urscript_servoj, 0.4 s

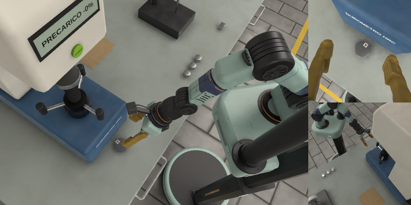R joints -86 42 110 12 -7 11, 95 415 1017, 6 56 -82, 90 -39 -20, 78. Torso joints 863. Camera -152 468 1712, 42 -18 -89, -20 -97 10
servoj([-1.4997, 0.7330, 1.9210, 0.2023, -0.1181, 0.1940])
rq_move(55)
set_torso([0.863])

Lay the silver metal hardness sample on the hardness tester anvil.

servoj([-1.5865, 0.9182, 1.9861, 0.3315, -0.4529, 0.1030])
